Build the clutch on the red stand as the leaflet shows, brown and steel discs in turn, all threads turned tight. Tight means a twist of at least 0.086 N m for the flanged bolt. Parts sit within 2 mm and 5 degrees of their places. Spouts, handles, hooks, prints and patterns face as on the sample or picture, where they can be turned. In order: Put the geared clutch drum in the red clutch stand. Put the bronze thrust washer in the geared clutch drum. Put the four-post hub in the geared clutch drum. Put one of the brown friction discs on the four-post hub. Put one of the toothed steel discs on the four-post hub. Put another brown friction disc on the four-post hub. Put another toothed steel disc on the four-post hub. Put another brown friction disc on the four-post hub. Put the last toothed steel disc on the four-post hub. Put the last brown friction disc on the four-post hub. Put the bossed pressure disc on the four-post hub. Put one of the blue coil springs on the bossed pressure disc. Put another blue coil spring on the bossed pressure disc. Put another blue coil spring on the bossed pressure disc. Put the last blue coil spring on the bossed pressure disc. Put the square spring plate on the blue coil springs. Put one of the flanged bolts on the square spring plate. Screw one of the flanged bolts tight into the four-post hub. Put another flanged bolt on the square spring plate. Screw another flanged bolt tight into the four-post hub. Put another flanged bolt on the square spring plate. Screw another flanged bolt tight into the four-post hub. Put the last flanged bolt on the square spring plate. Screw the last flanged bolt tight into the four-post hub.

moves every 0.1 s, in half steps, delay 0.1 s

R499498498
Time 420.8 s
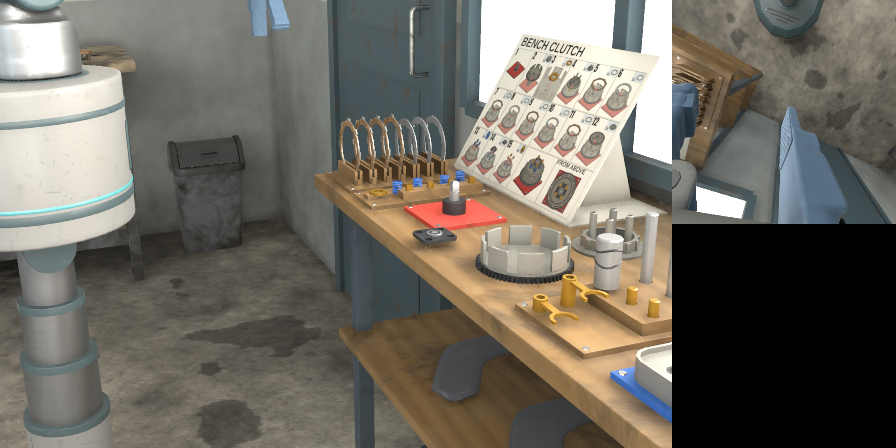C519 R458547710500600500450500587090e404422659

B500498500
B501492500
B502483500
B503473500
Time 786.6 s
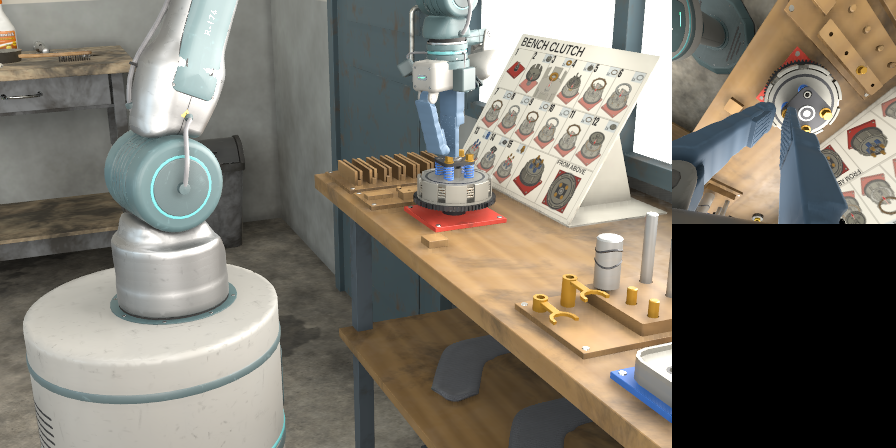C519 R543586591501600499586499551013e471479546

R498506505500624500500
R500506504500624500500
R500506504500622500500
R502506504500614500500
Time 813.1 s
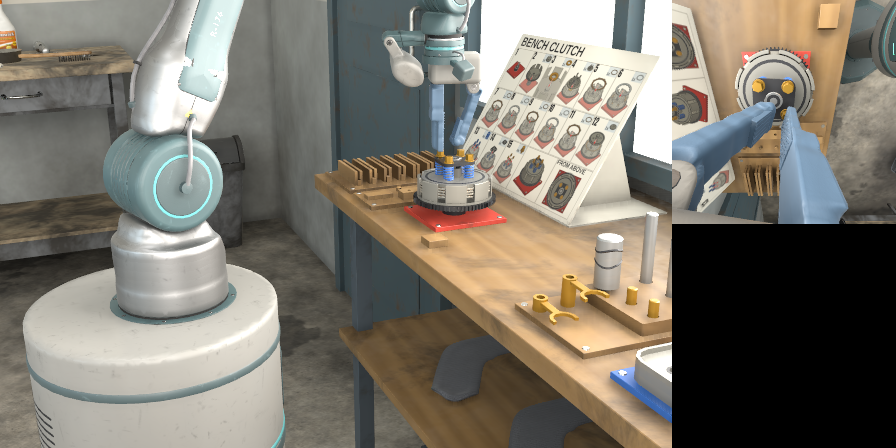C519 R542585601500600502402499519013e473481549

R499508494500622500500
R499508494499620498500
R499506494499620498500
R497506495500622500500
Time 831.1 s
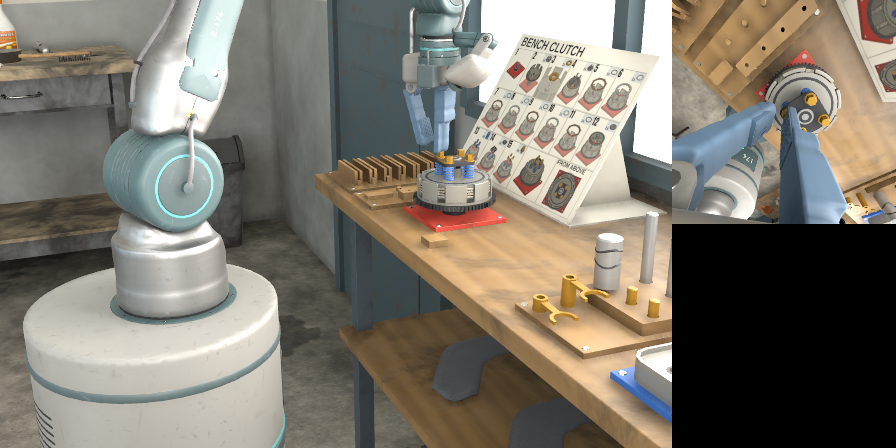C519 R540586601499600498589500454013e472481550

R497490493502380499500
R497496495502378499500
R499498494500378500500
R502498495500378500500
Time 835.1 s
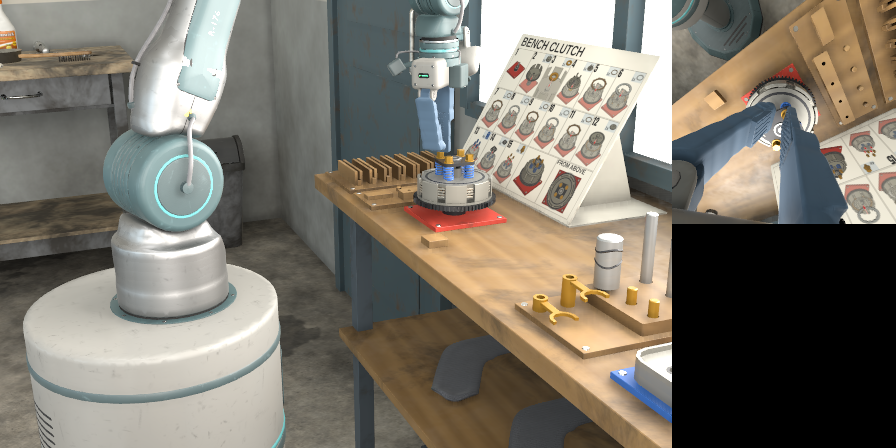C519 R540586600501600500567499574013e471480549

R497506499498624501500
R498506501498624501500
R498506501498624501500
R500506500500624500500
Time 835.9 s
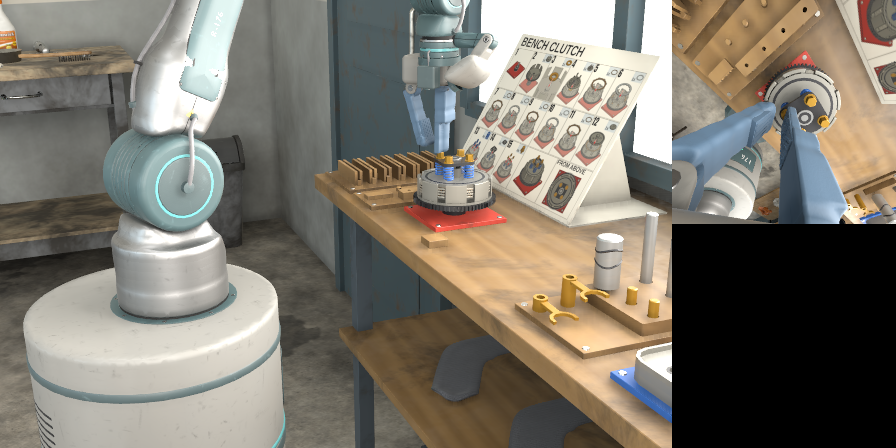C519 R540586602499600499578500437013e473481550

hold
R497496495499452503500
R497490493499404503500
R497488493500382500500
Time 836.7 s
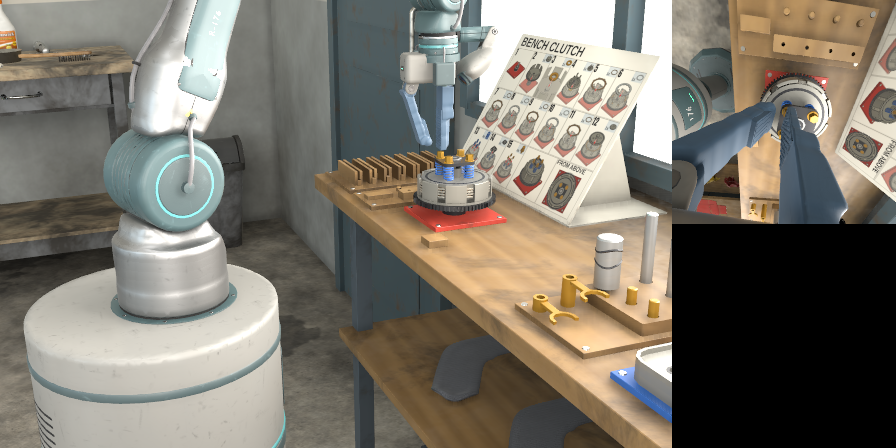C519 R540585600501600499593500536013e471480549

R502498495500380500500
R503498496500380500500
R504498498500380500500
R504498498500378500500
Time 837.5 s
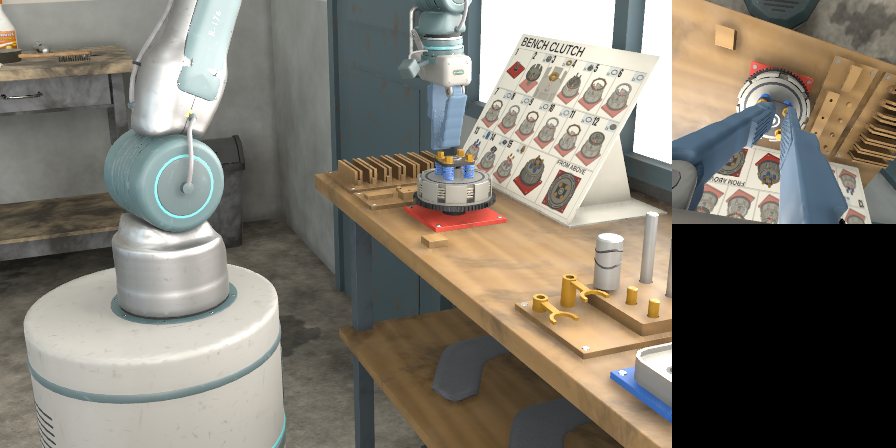C519 R542585600500600501450499587013e472480548

R499498503500380500500
R499498503500380500500
R499498503500380500500
R499498503501380502500
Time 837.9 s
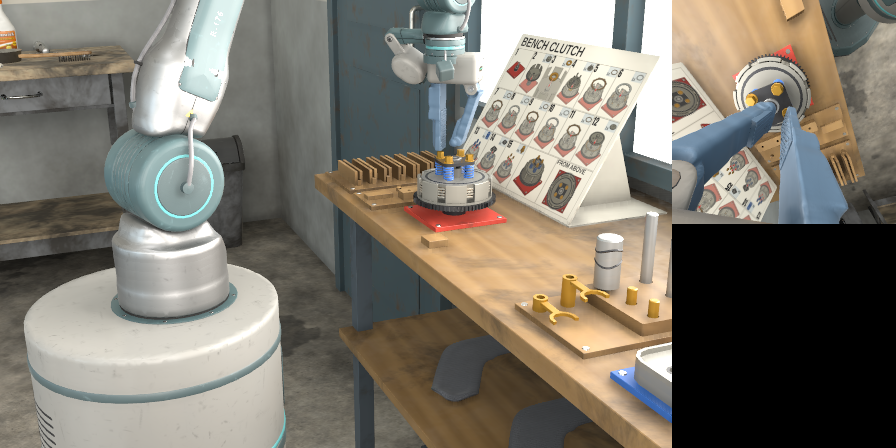C519 R542585601499600502402499519013e473481549

R497498504501380502500
R496498502503380501500
R495498503502380499500
R494496501502380499500
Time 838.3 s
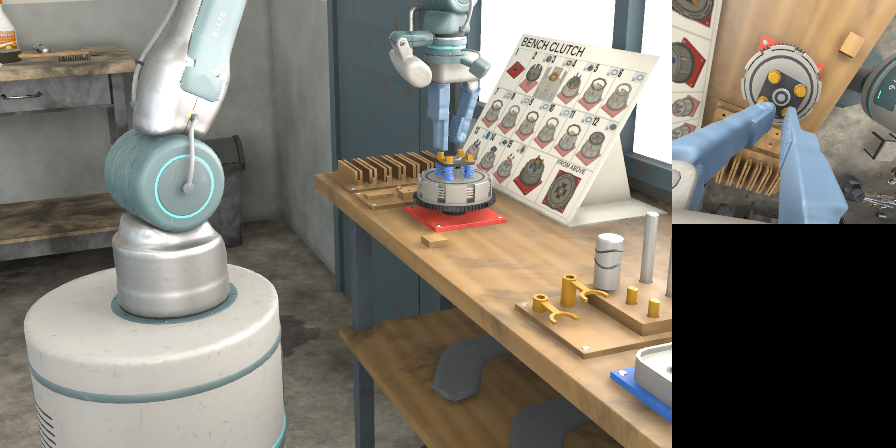C519 R542585602497600501421499438013e474481550

R494496501500380500500
R496496500499380498500
R496498497496384497500
R495498489476402496500
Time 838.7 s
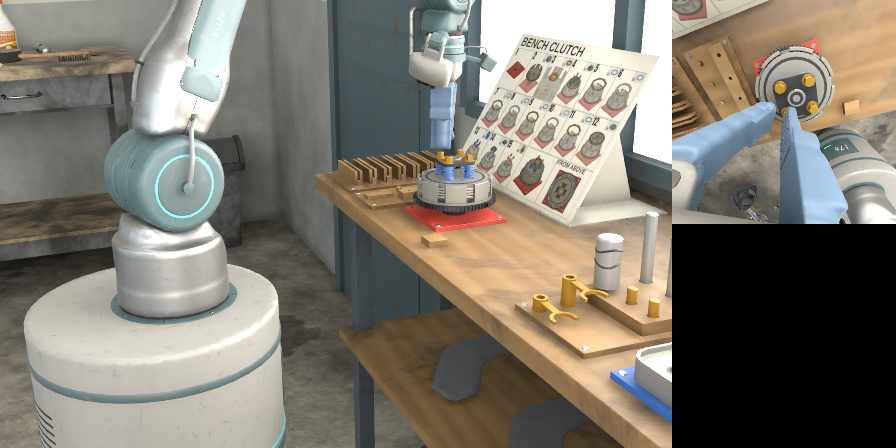C519 R541585602498600499495499400013e473481550

R495498480455424488500
R498500481445436478500
R500498482449444471500
R498496487468464480500
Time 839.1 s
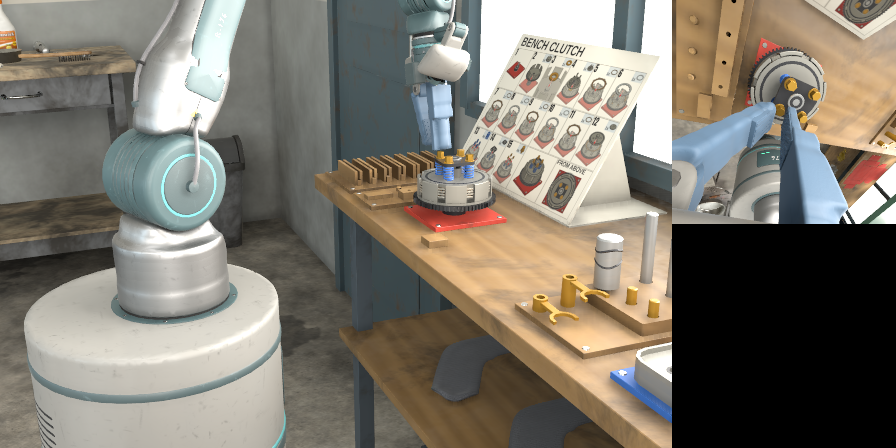C519 R541585599514595472546468417013e470482557

R499496494487486491500
hold
hold
R498508496500502500500
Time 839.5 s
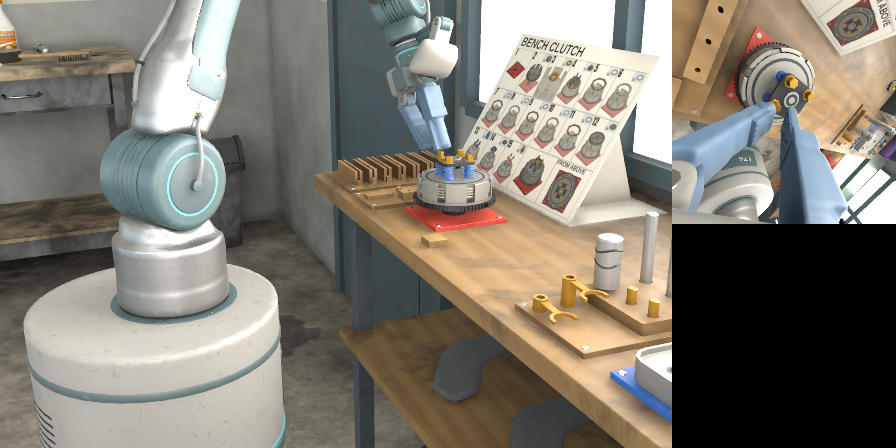C519 R541585598524590464552457426013e469482558

R498518496500504500500
R498522496
R499514498
hold
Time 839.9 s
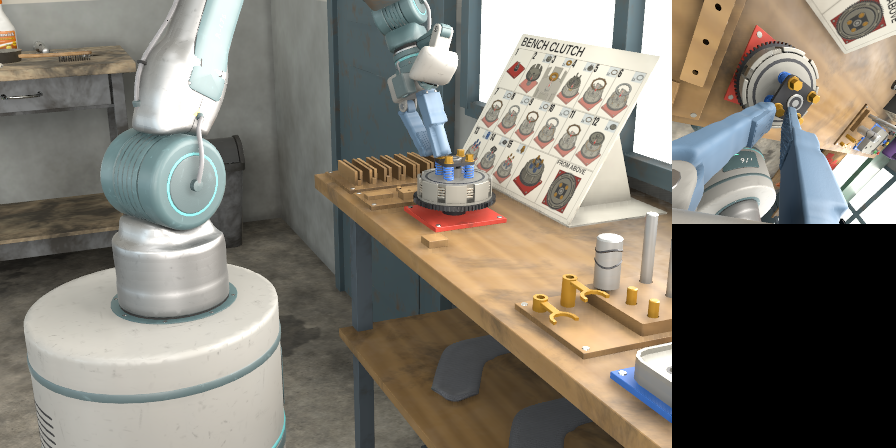C519 R541589598523590463551457425013e471483560

R499504498
hold
hold
R498504496501500502487
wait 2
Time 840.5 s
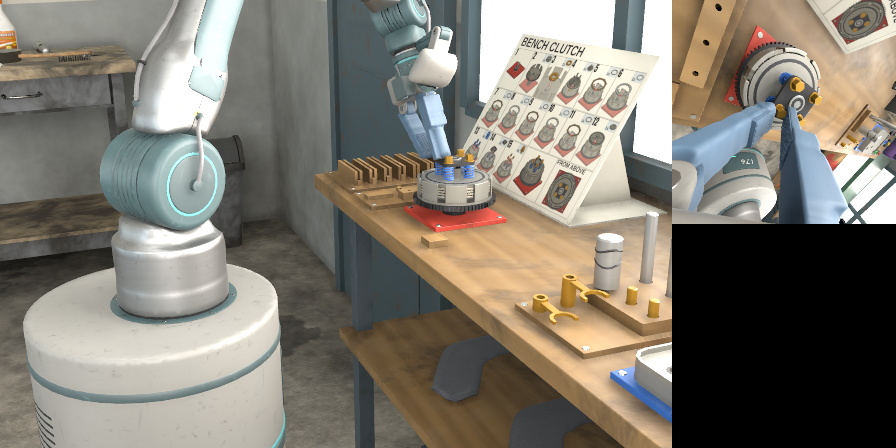C519 R541589598523590464550457425011e471483560

hold
hold
R500502496
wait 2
R496508497500524500500
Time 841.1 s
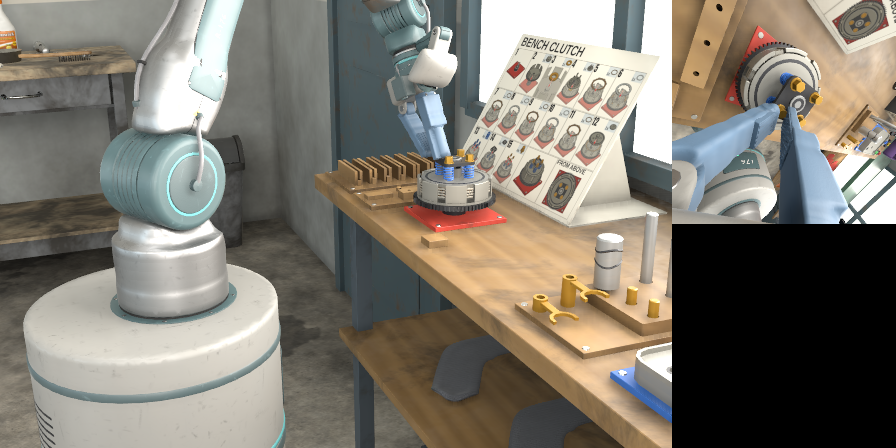C519 R541589598523590464551457425008e471483560

R494512496500546500500
R493514499501562502500
R493514499501570502500
R493514499501572502500
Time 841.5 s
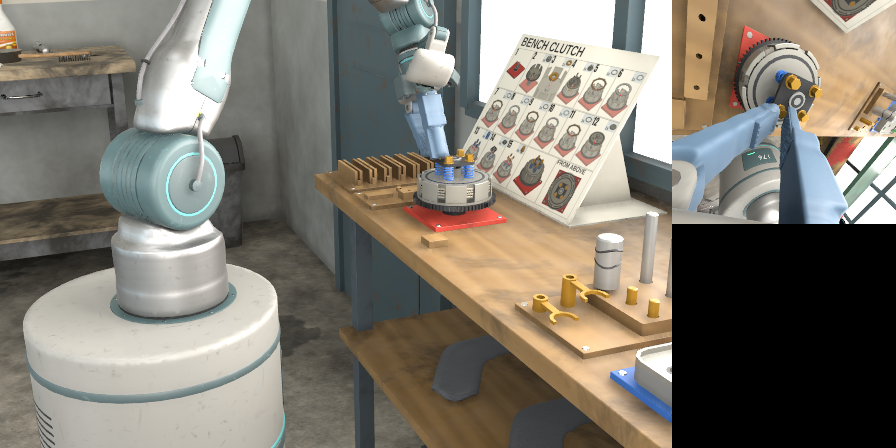C519 R540589598511590458524457413008e476488564

R493514499501572502500
R494514501503572501500
R494514501503572501500
R494514501503562501500
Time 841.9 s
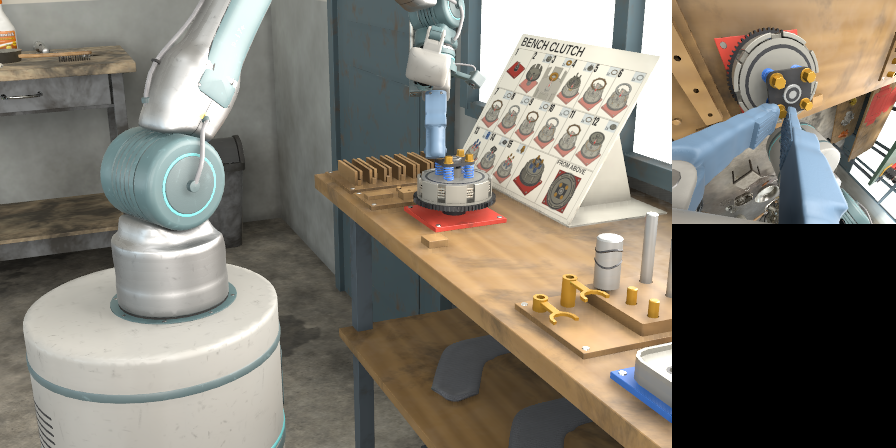C519 R538589599489590458479457412008e484492567

R496512500501550502500
R496512497501530502500
hold
hold
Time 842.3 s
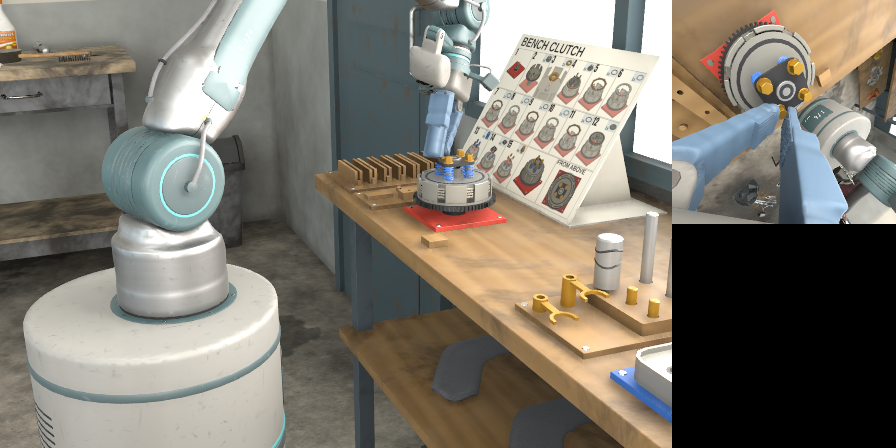C519 R538589600478590463456457422008e487494567

R497510495500502500510
R497508495500502500505
R497506495
R498502496
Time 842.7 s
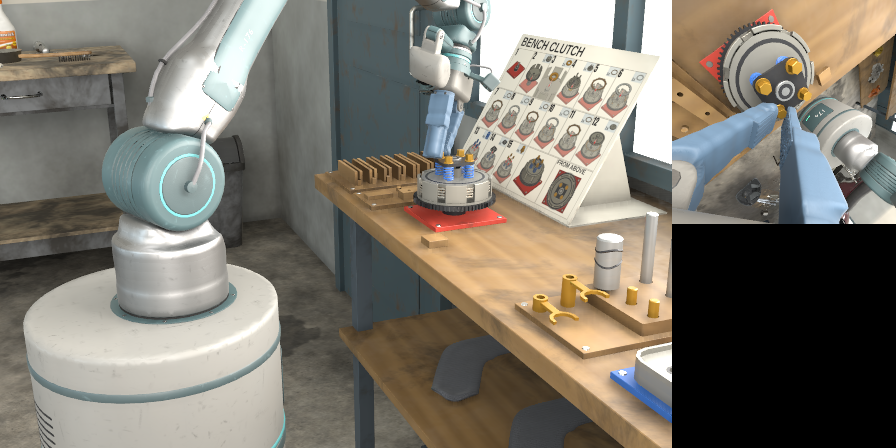C519 R538588600478590463455457422013e487494566

R498500496
R497492495
R497480495501498502500
R500470496501490502500
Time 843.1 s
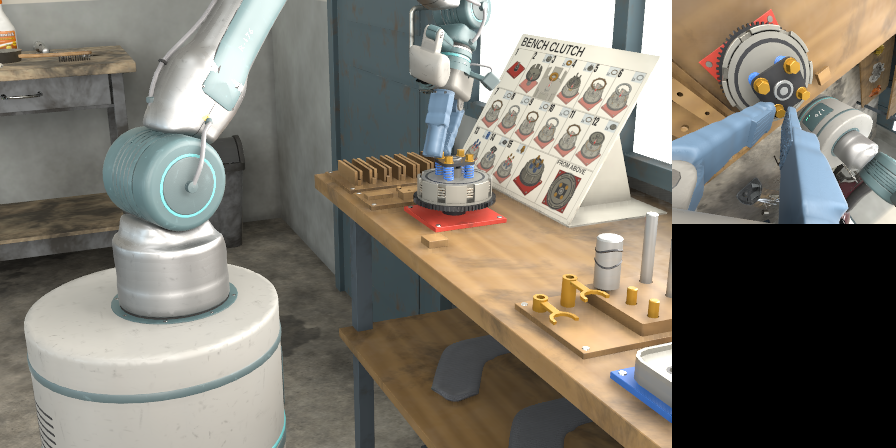C519 R538587600477590463455457422013e486493566

R502476495502466499500
R504490494502438499500
R505496491499414498500
R509498491499400498500
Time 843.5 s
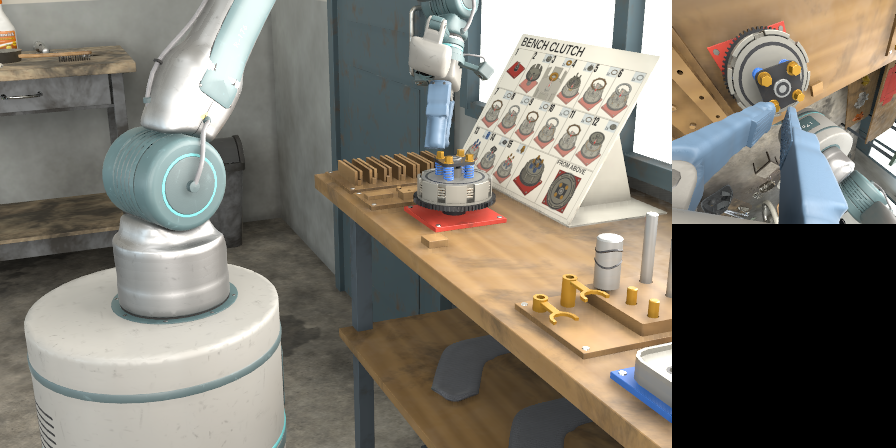C519 R539585599493590458489457410013e480489565

R510498493499396498500
R509500496500400500500
R505500497500418500500
R504500498500442500500
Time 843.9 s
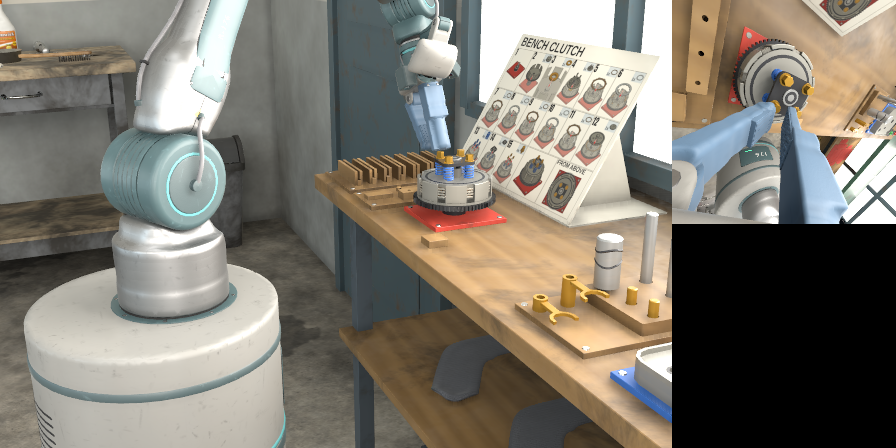C519 R541585598522590463548457423013e470483559

R501500497500468500500
hold
R499498498
hold
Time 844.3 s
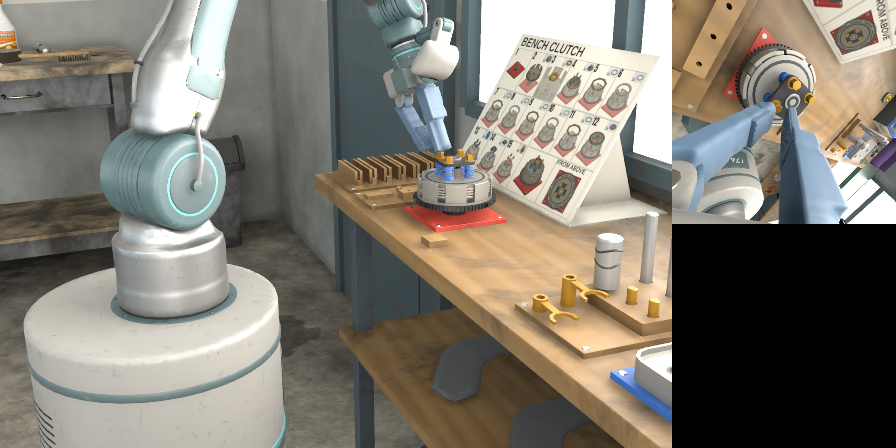C519 R541586598527590466559457431013e468482557

R499498498500504500500
R498506496500512500500
R498516496499518498500
R498518496499514498500
R496512497
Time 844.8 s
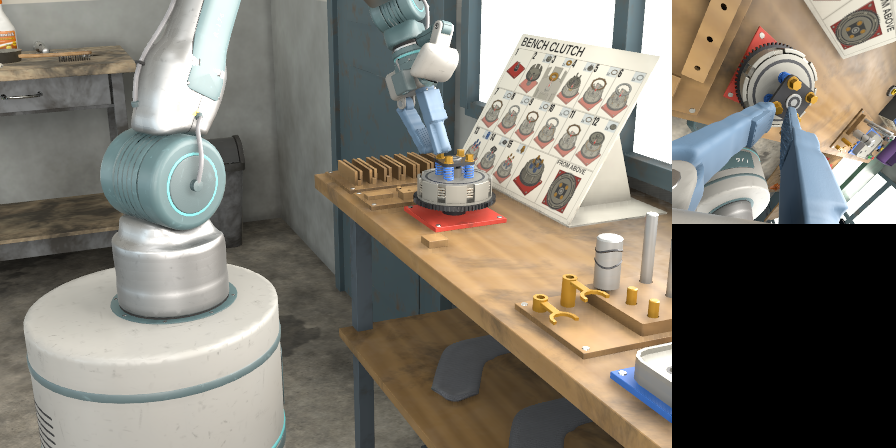C519 R541588598524590464552456427013e470483559

R496504497502502499500
hold
hold
R499502498498500501487
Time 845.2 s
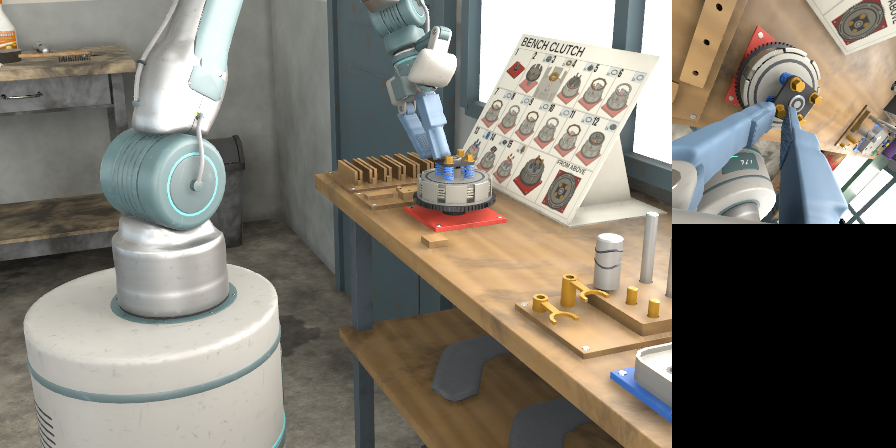C519 R541589598524590464551457426013e470483559

hold
hold
hold
hold
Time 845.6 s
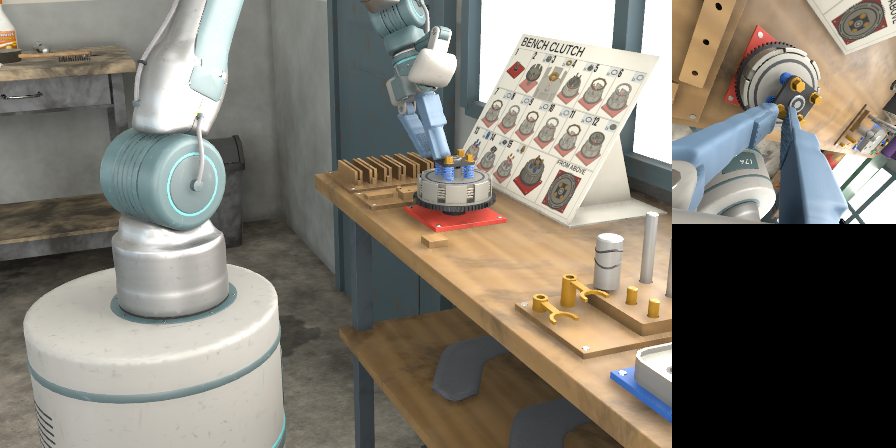C519 R541589598524590463551456426009e471483560

R500500496
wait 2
R496506497503522501500
R495512498503546501500
R492512497501564502500
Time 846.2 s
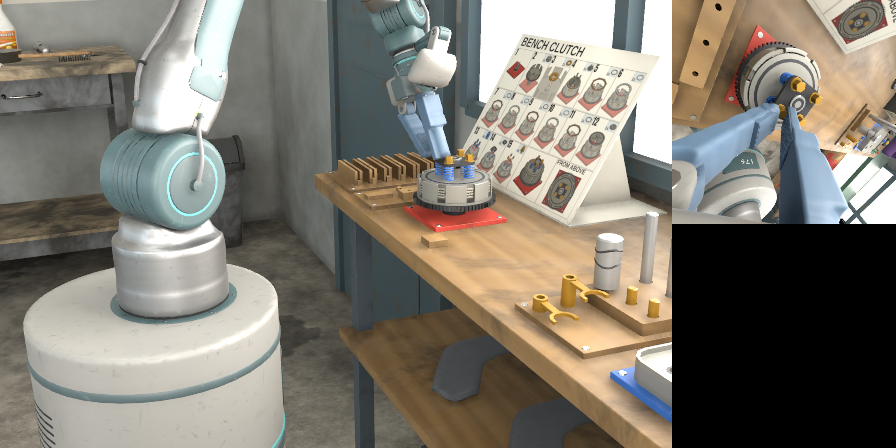C519 R540589598521590462544457421008e472485562

R493512499501572502500
R493512499501574502500
R493512499503574501500
R494512501502576499500
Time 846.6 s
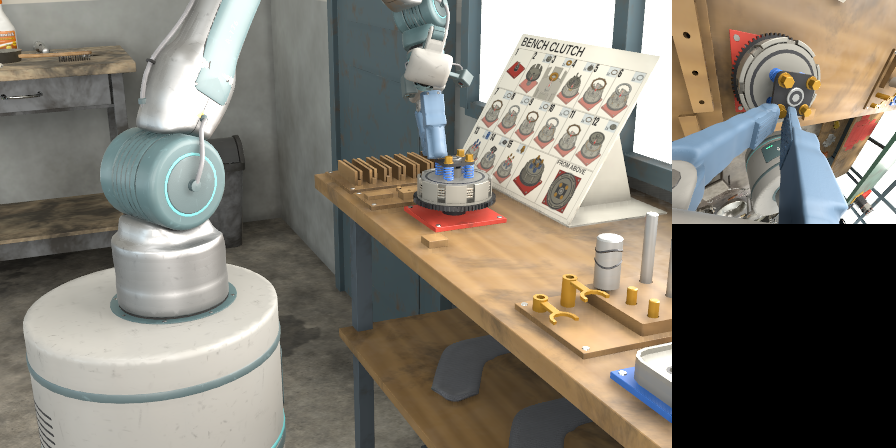C519 R539589599501590457503457410008e480490566

R494512501500574500500
R494512501501564502500
R496512500503552501500
R496514497503530501500
